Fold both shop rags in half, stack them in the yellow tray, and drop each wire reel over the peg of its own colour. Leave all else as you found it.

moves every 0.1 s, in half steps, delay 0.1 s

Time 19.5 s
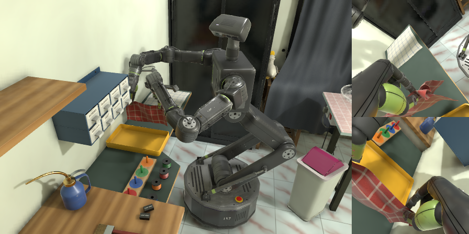C532 R435673561487599504472500404000t515540624i517554625m506545565r490543558l478541553e484638648 L475674548486599504472500404000t515462623i516447625m506455565r490457558l478459552e508652468

R485532432496498502500t501510497i501492497m500500498l500501499 L484534434
R487554446495500504500t501512496i501490496 L486554448497500500500
R487568456490502503500t502513496i502489496r500501499 L489566457494500501500
R487570461486500505500 L491568459492500501500
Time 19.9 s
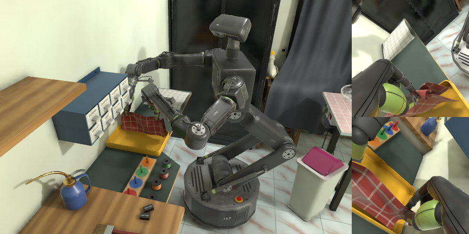C532 R431682546486599502473498404000t514540624i516554625m506545563r490543557l478542552e483642633 L471683534486599503473500404000t515462623i516447625m506455565r490457558l478459552e517655461

R486566458480500508500t502513495l500500499 L490564453489500502500
R485560449475500507500i502488495e510552473 L489560447486500505500
R483558448474502508500i501488495 L490558446486500505500
R482556450473502510500 L490554446486500505500
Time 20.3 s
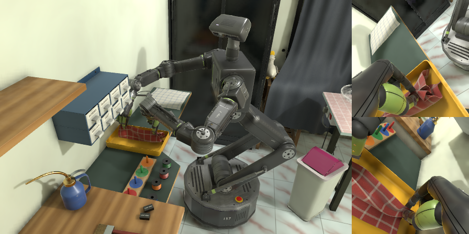C532 R428697535483598487473482405000t515540624i518554625m506545563r490543556l478542551e484653627 L469697523484599495473491404000t515462623i516447625m506455565r490457558l478459552e523659457

R487546461474500508500 L490542456488500503500e514498491
R490532473481500506500 L495530469490500503500
R494514488t502511496i502490496e506512485 L498514486
R500502497t502509497i502492497m500501500
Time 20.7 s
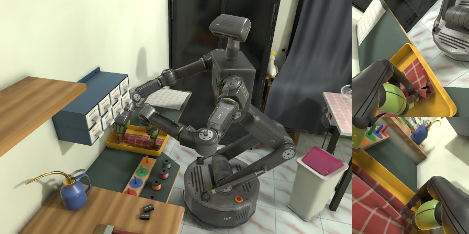C532 R424706527478593472474467409000t514540624i516554625m506545563r490543556l478542551e487664620 L467706513482598488473483405000t515462623i516447625m506455565r490457558l478459552e526659455

R500496503499502502500t501505499i501496499l501500500
Rm500500501r500499501l501500501
Rl501499501
Rm500499502
